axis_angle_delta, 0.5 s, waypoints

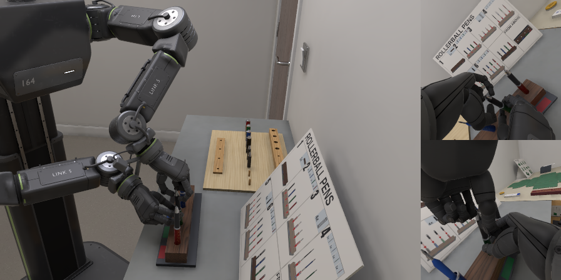R 543 13 72, 57 62 -53, 73 -68 0, 8, tips 12 28 105, 20 49 105, 5 49 105, -8 36 47, -18 35 43. L 542 13 117, 6 6 -100, -91 -42 -8, 5, tips 9 -27 90, 21 -52 92, 5 -37 59, -8 -33 54, -18 -34 48. Base. Camera 977 -480 616, -51 73 -46, 81 58 2

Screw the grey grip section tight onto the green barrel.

right position: -0.1 -0.1 0.0; gripper: 0.0; thumb: 0.0 1.7 -0.6; index: -0.1 -0.8 -0.3; middle: -0.1 -0.9 -0.4; ring: 0.0 0.0 0.0; little: 0.0 0.0 0.0
left position: 0.0 0.0 0.0; gripper: 0.0; thumb: 0.7 -1.2 -0.5; index: -0.4 1.3 -0.6; middle: 0.0 0.0 0.0; ring: 0.0 0.0 0.0; little: 0.0 0.0 0.0
base: 0.0 0.0 0.0
